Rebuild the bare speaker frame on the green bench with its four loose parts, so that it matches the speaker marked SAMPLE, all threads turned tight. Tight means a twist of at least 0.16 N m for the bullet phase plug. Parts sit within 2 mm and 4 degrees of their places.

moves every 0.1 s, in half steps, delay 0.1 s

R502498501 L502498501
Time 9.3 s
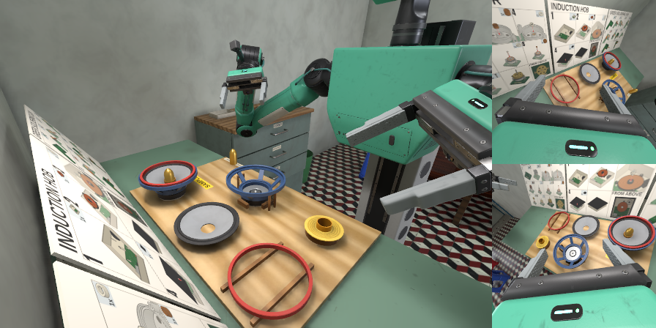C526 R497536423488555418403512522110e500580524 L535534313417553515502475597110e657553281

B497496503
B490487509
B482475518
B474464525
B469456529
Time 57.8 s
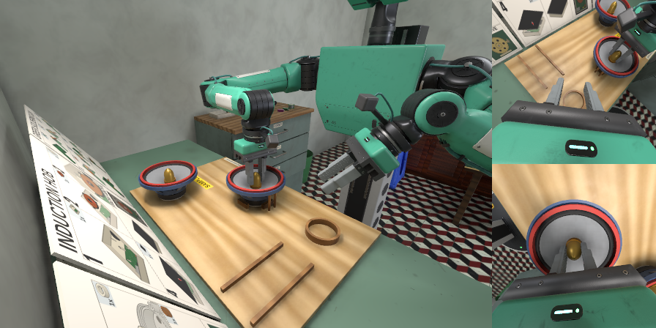C526 R508586397500600501412500453027e470537483 L538564354430570511515500599041e658564327

R501500507502608501500
R501500507504608502500
R501500507504610502500
R502500505502608501500
R502500505501608503500
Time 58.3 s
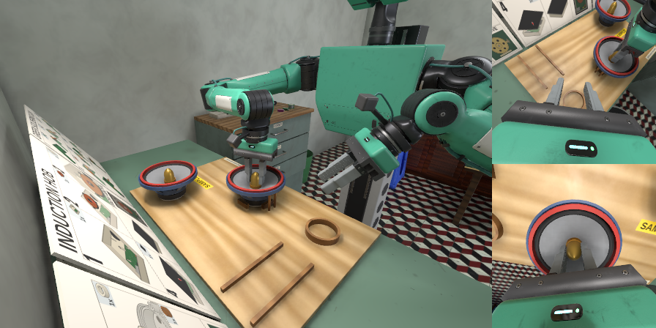C526 R507586397500600501414500551027e471540483 L538563354430570511515500599041e658564327

R504500506501608503500
R504500506502608501500
R504500506502610501500
R504500506502610501500
R504500505502608501500
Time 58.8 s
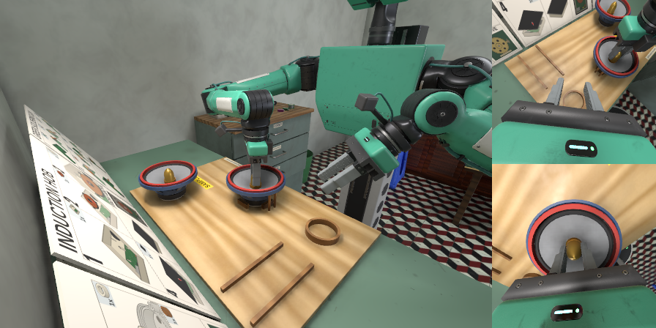C526 R507586397500600500498500600027e471543483 L538563354430570511515500599041e658564327

R504500505503600499500
R503500504503564499500
hold
R503500504
R503500504503500499500
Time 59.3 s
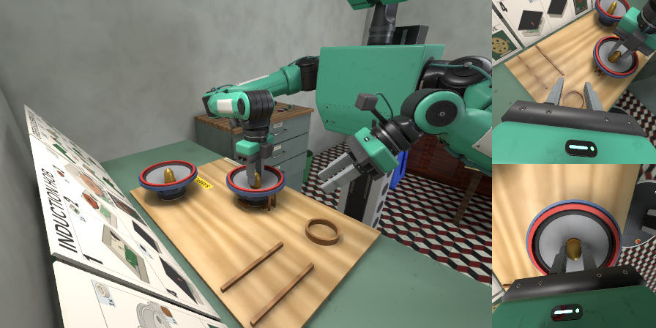C526 R507586397499600500562500579027e472546483 L538563354430570511515500599041e658564327

hold
R503500504503500499512
hold
hold
hold
R501498503500492500500
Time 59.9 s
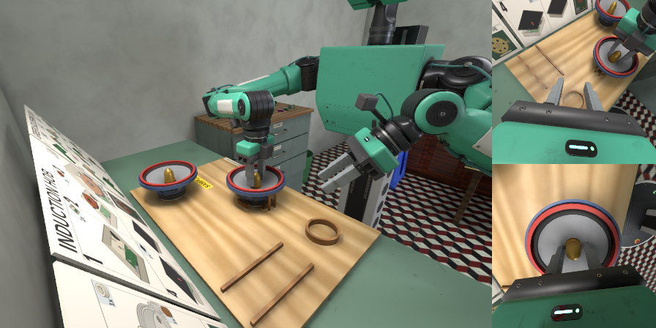C526 R508586398500600502562499578039e472546482 L538563354430570511515500599041e658564327

R501498503498454499500
R501498503498414499500e496480500
R501498503500394500500
R501498503501392498500
R501498503501392498500
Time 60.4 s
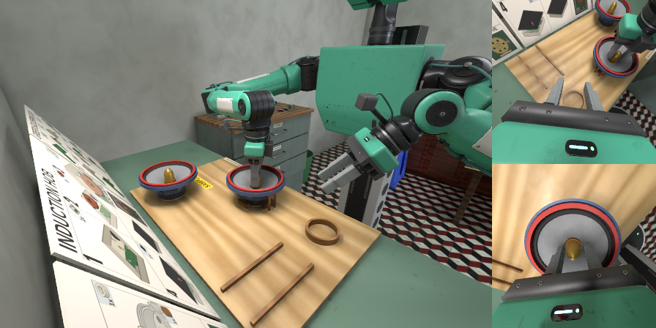C526 R508586398499600502503498600039e471543482 L538563354430570511515500599041e658564327

R499498502499392497500
R502498501499392497500
R502498501498392499500
R501496503498392499500
R499496502500390500500
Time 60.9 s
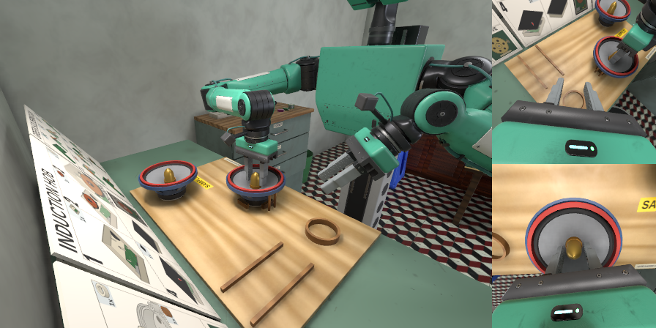C526 R508586398500600501417499556039e471540482 L538563354430570511515500599041e658564327

R499498502501390498500
R502500501501390498500
R501498503499392497500
R501496503499392497500
R501498503498392499500
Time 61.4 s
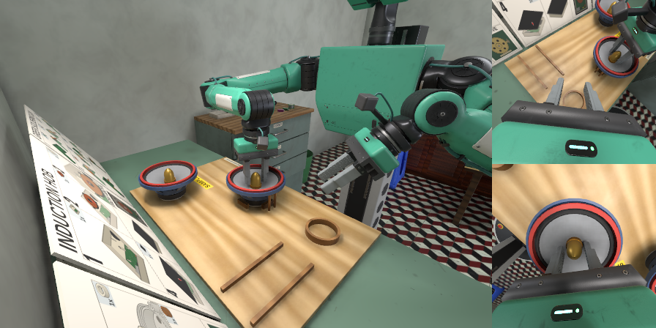C526 R507586398500600502409501458039e470537482 L538563354430570511515500599041e658564327

R501500503498392499500
R501498503501390498500
R499496502501392498500
R500498500500390500500
R501498503498390499500
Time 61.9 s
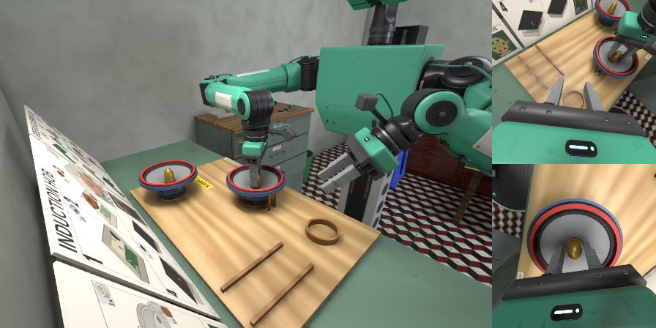C526 R507586398500600502488502401039e470535483 L538563354430570511515500599041e658564327

R501498503499392497500
R501498503501392498500e500486496
R501498503500390500500
R501498503500392500500
R501498503501392498500
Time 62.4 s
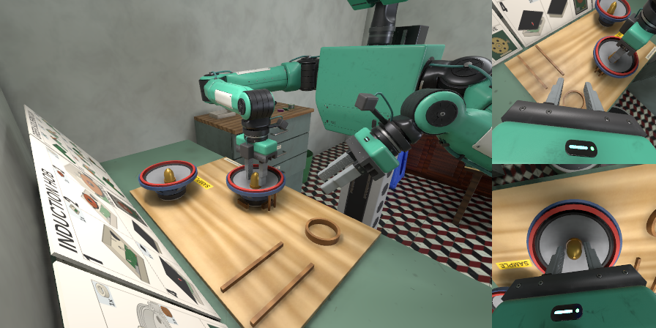C526 R508586398500600501578501437039e470532483 L538563354430570511515500599041e658564327

R499498502501398498500
R499498502498436499500
hold
hold
R502498501500500500494
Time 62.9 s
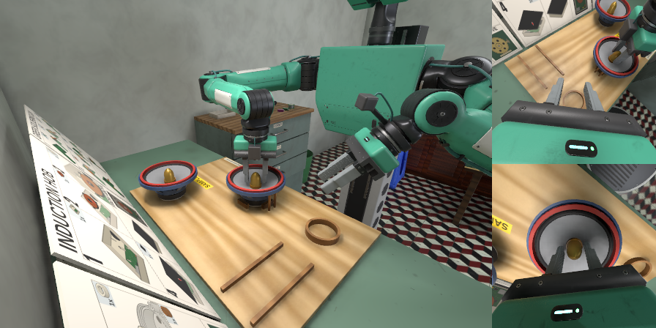C526 R507586398500600501600500491039e469531483 L538563354430570511515500599041e658564327

hold
R501498503500500500494
hold
R501498503500500500494
hold
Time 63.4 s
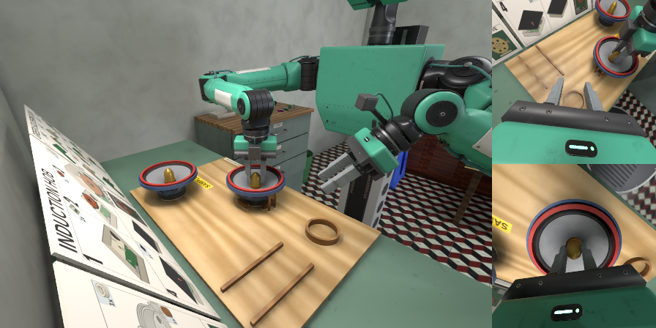C526 R507586397500600501600500492027e470531483 L538563354430570511515500599041e658564327

R501498503500508500500
R501498503500546500500
R501498503501586503500
R501498503501606503504
R501500503501608503500
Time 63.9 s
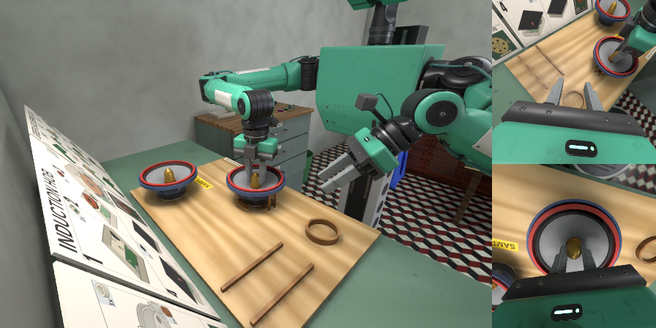C526 R508586397500600501587501451027e470532483 L538563354430570511515500599041e658564327

R501500503501608503500
R500500504501608503500
R500500504502610501500
R500500504502610501500
R500500504501608503500
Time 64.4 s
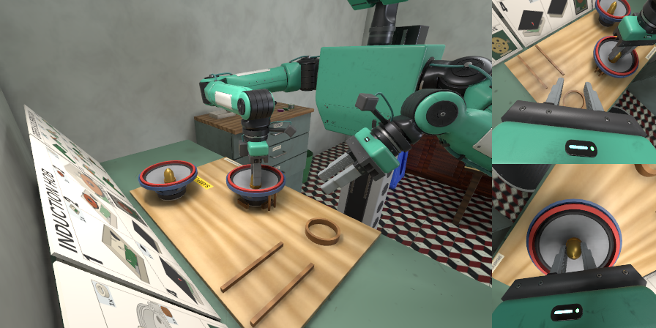C526 R508586397500600501504501400027e470534483 L538563354430570511515500599041e658564327

R500500504501610503500
R500500504502610501500
R500500504500610500500e502502496
R500500504501608503500
R500500504501608503500
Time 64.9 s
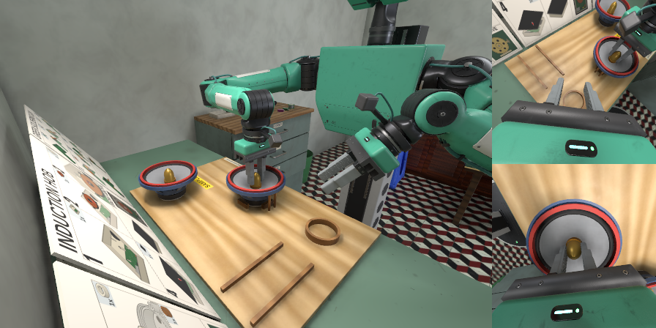C526 R508586397500600501417501444027e470536483 L538563354430570511515500599041e658564327

R500500504501608503500
R502500505501608503500
R502500505501610503500
R502500505501610503500
R502500505501608503500
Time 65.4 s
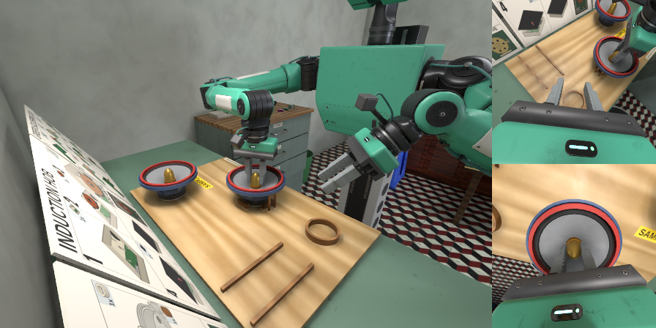C526 R507586397500600501409500541027e470538483 L538563354430570511515500599041e658564327

R502500505501608503500
R502500505502608501500
R502500505502610501500
R502500505502610501500
R502500505502610501500
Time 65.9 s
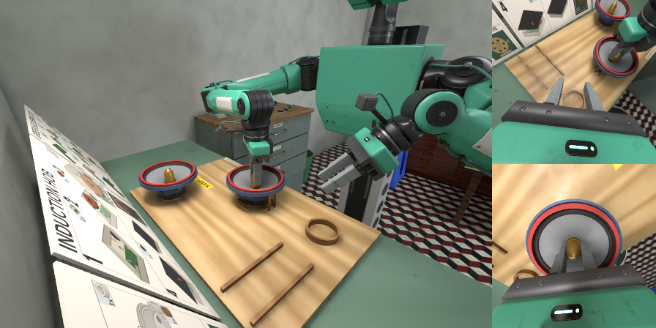C526 R507586397500600500488500599027e471542483 L538563354430570511515500599041e658564327

R502500505502608501500
R502500505502600501500
R502500505502564501500
hold
hold
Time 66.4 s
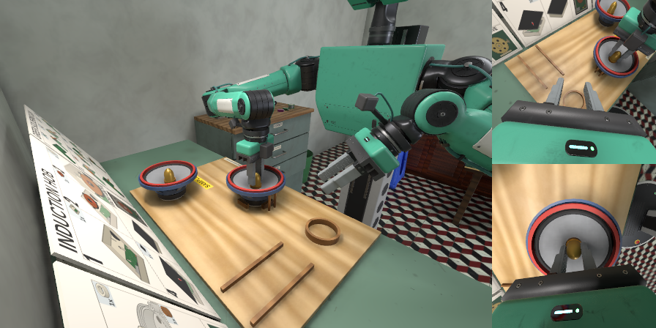C526 R507586397499600500562500579027e472545483 L538563354430570511515500599041e658564327

R503500504503500499500
hold
hold
R502500505501498498512
hold
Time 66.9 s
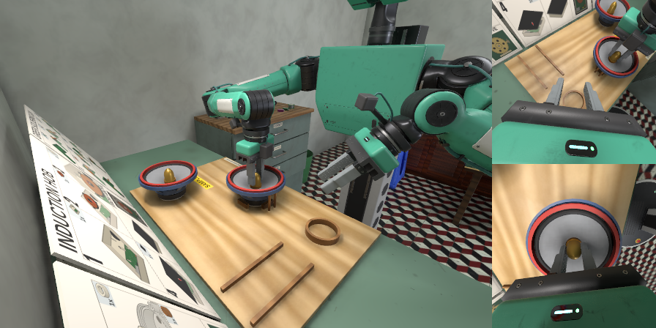C526 R507586397499600501562500578027e472545482 L538563354430570511515500599041e658564327

hold
hold
R502498501500492500500
R502498501500454500500
R501498503500414500500
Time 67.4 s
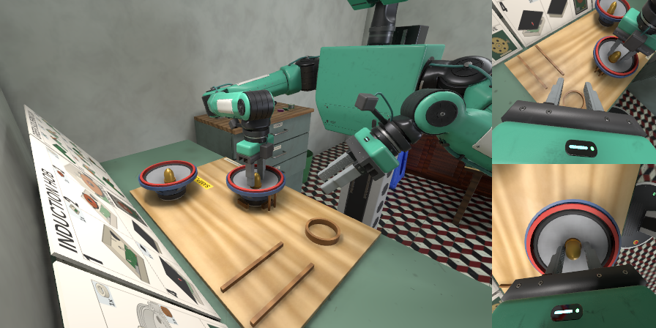C526 R508586398500600501557499582039e472545482 L538563354430570511515500599041e658564327

R499498502500396500500
R499498502499392497500
R501498503499392497500
R501498503500392500500
R502498501500392500500
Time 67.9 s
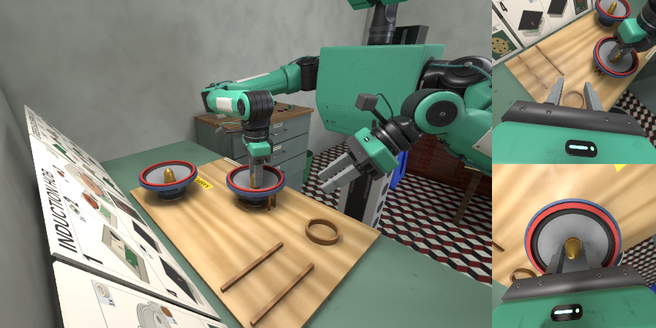C526 R507586398500600501464499593039e471542483 L538563354430570511515500599041e658564327

R502498501499390497500
R499496502499390497500
R499496502498390499500
R501498503500392500500
R501500503501392498500
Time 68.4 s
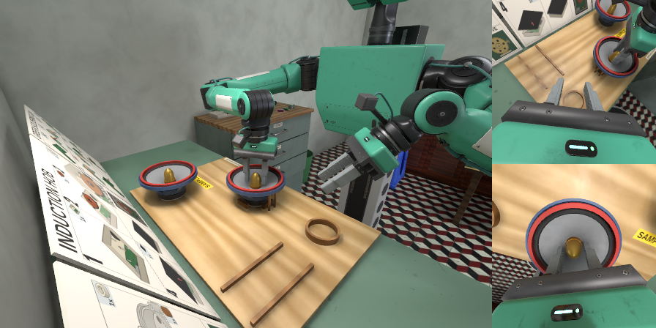C526 R507586398500600501402499518039e471539483 L538563354430570511515500599041e658564327

R502498501499390497500
R501498503499392497500
R501498503500392500500
R501498503500392500500e498486499
R501498503499390497500
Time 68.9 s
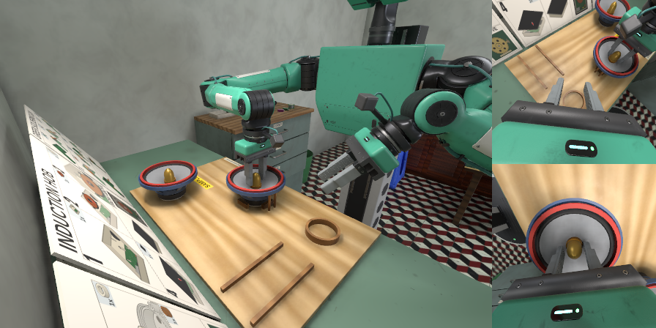C526 R508586398499600502433501426039e470536483 L538563354430570511515500599041e658564327

R499498502499390497500
R499498502500392500500
R501498503500392500500
R501498503501392498500
R501498503501392498500
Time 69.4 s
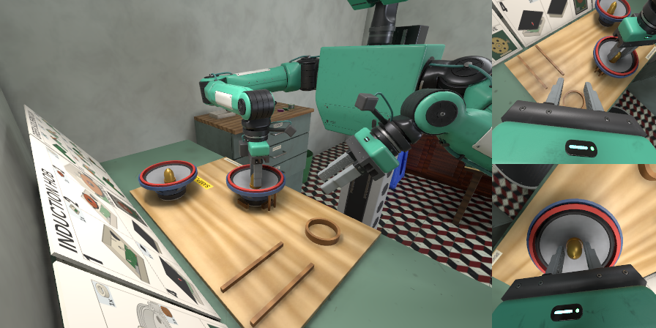C526 R508586398499600501528502404039e470534483 L538563354430570511515500599041e658564327

R502498501499392497500
R502498501498390499500
R499498502500392500500
R501498503500398500500
R501498503500436500500
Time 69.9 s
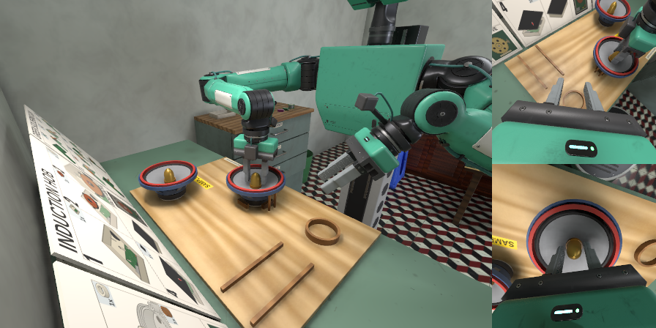C526 R507586398500600501596501473039e470532483 L538563354430570511515500599041e658564327

hold
hold
R501498503500500500492
hold
R501498503500500500492
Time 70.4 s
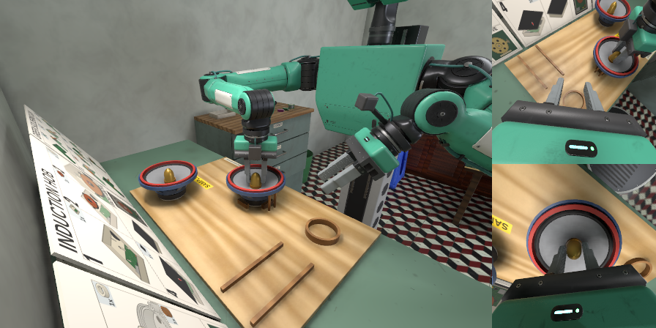C526 R508586398499600501600501492031e470532483 L538563354430570511515500599041e658564327

hold
R502498501500500500492
hold
R501498503500508500492
R501498503500546500500
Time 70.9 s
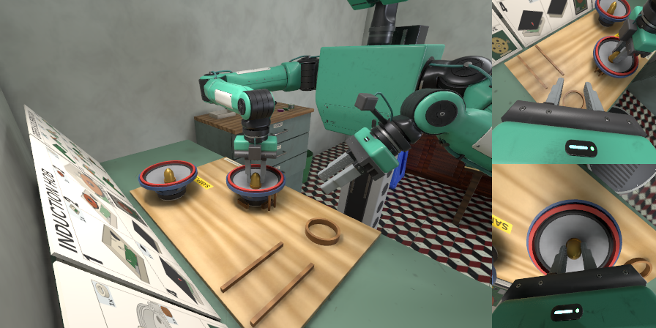C526 R507586398499600501600501491028e470532483 L538563354430570511515500599041e658564327

R501498503500586500500
R501498503499606502500e500502500
R499498502499608502500
R499498502501608503500
R499498502501608503500
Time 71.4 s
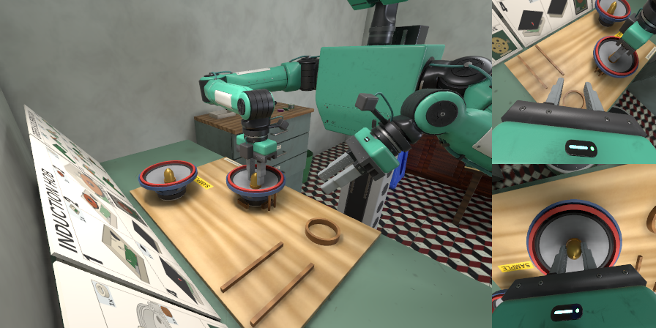C526 R508586398500600501561501421028e470532483 L538563354430570511515500599041e658564327

R499498502501610503500
R498498504501610503500
R498498504501610503500
R498498504501608503500
R500498504501610503500
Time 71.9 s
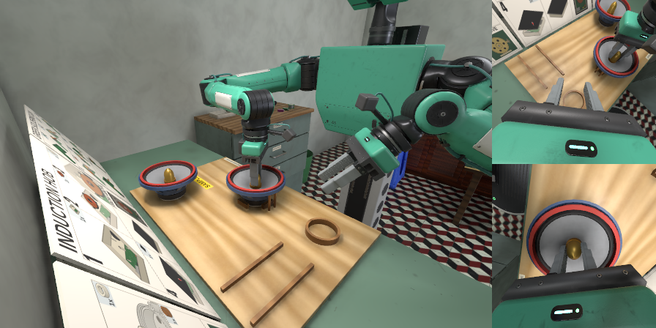C526 R508586397500600501464501407028e470535483 L538563354430570511515500599041e658564327

R500498504502608501500
R500498504502608501500
R499498506502610501500
R499498506504610502500
R501498507504608502500e502504496
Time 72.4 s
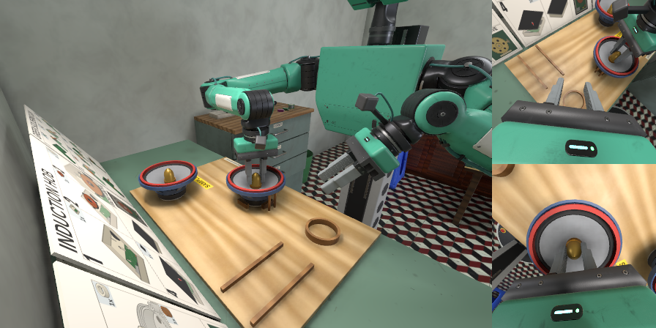C526 R508586397500600500402500482028e470538483 L538563354430570511515500599041e658564327

R501498507502610501500
R502498505501610503500
R502498505501608503500
R502498505502608501500
R504498506502610501500
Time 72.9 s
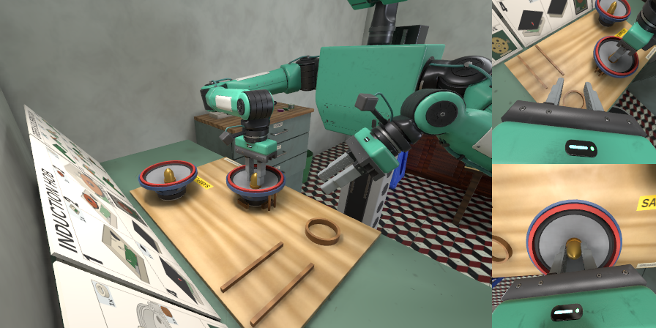C526 R507586397500600500432500574028e471540483 L538563354430570511515500599041e658564327

R504498506502612501500
R500500504502612501500
R498500504504610502500
R500500504502610501500
R499500506501606503500
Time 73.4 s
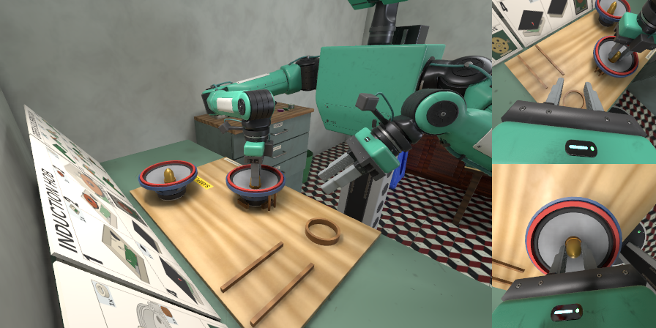C526 R508586397500600501526499597029e472543482 L538563354430570511515500599041e659564327

R499500506502568501500
R501500507502528501500
hold
hold
R501500507503500499518
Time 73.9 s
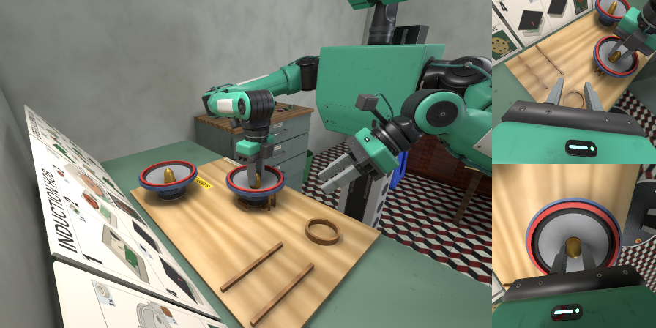C526 R507586397499600500562500578027e472545482 L538563354430570511515500599041e658564327

hold
hold
hold
hold
hold
R500498500500454500494
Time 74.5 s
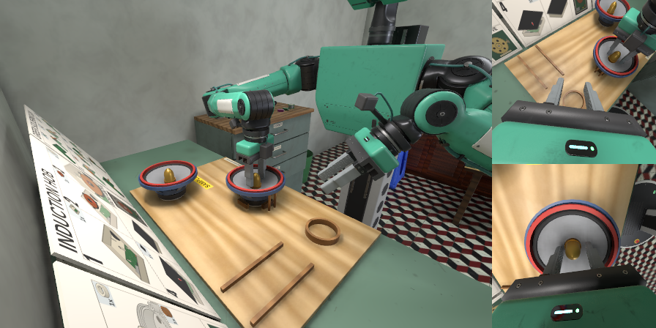C526 R507586398500600502562499578045e472545482 L538563354430570511515500599041e658564327

R500498500498410499500
R500498500499392497500
R499498502501392498500
R499498502500390500500e496480498
R499496502498400499500
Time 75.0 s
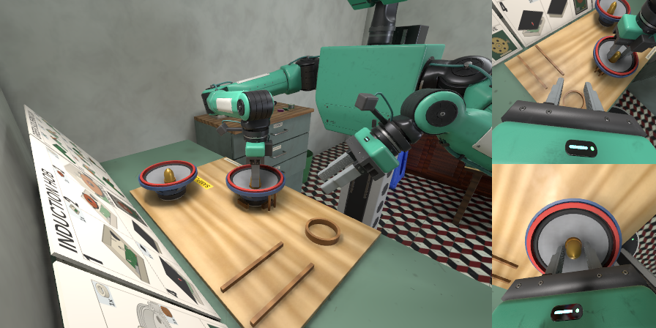C526 R507586397500600502493498600039e471543482 L538563354430570511515500599041e658564327

R501496503498438499500
R501498503500476500500
hold
R502498501500500500492
hold
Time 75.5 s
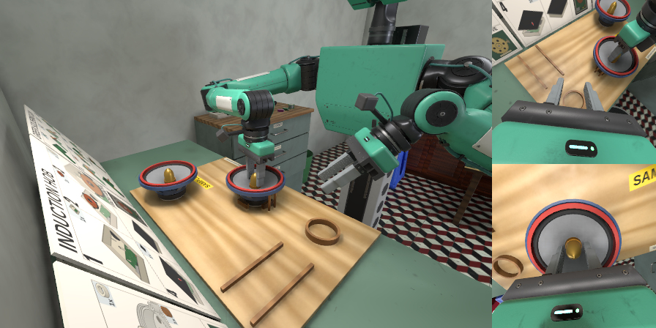C526 R507586397499600502447498585039e471540482 L538563354430570511515500599041e658564327

R501498503500500500492
R499498502500500500492
hold
R499498502498500499492
R499498502500508500500
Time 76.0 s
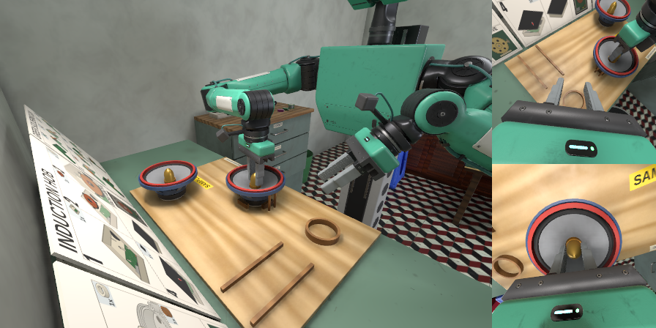C526 R507586397499600502447498585028e471540482 L538563354430570511515500599041e658564327

R499498502500546500492
R501498503499586502500
R501498503499608502500
R501500503499612502500
R501500503499612502500
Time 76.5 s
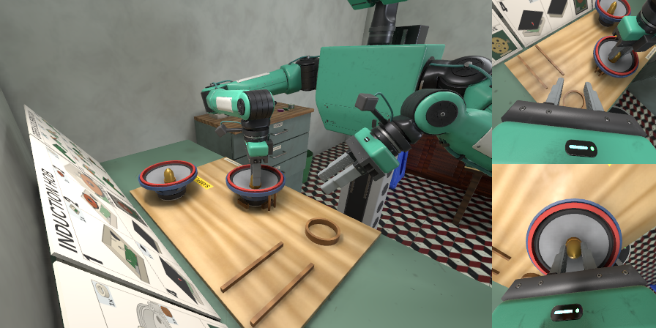C526 R507586397500600501497499600027e471542482 L538563354430570511515500599041e658564327

R501500503502606501500
R501500503502568501500
R501500503502526501500
hold
hold
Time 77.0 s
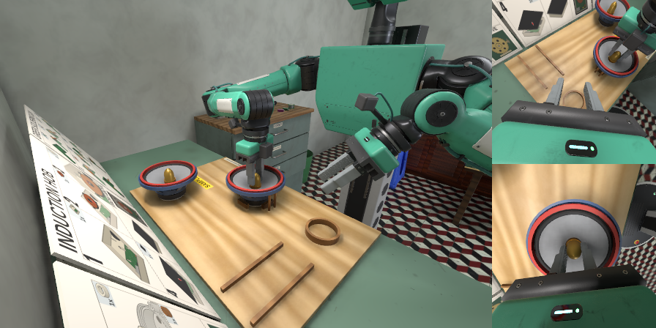C526 R507586397499600501561499579027e472545482 L538563354430570511515500599041e658564327

R501500503500502500518
hold
hold
hold
R502494501500498500500
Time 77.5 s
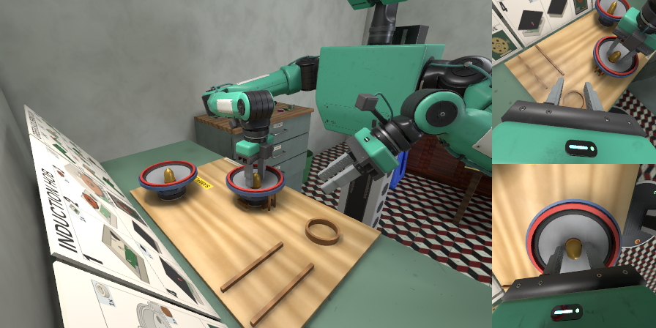C526 R507586397499600501562499578045e472545482 L538563354430570511515500599041e658564327

R502482501500494500500
R501464503500488500500
R500442504498476499500e493458496
R496424507498468499500e487430503
R488426523501464498500e485422517
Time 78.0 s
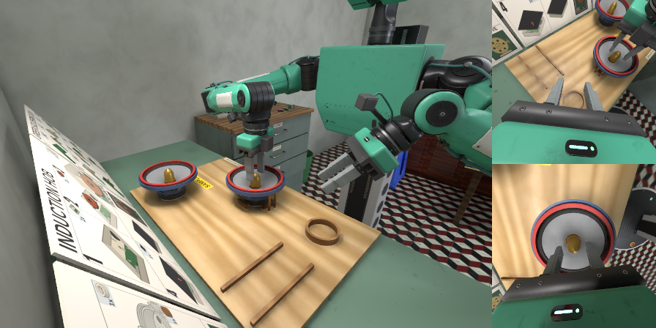C526 R507579397499600501554499584045e471540482 L538563354430570511515500599041e658564327

R480440544501464498500e483428538
R465458568500462500500e480456570 Le496502500
R454474586498462499500e481482589
R450484598499462497500 Le499496502
R450488598501464498500
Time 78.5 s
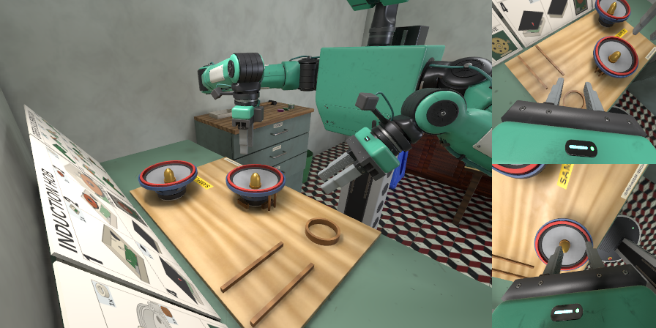C526 R500565411499600501522499598045e466525496 L538563354430570511515500599041e658564327

R451484592500466500500
R457490584500468500500
R468490562500476500500
R480494544502484501500
R492496520502492501500
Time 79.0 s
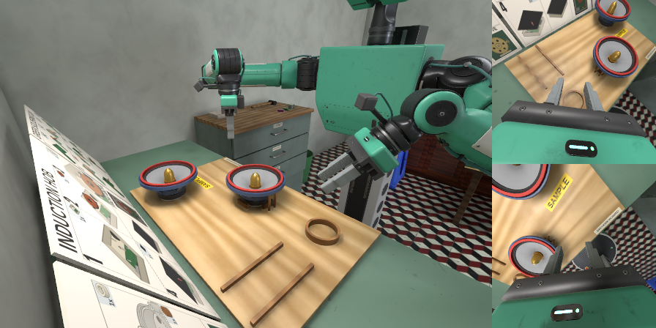C526 R488562433500600501492499600045e466524522 L538563354430570511515500599041e658564327

hold
R500498500
hold
hold
hold
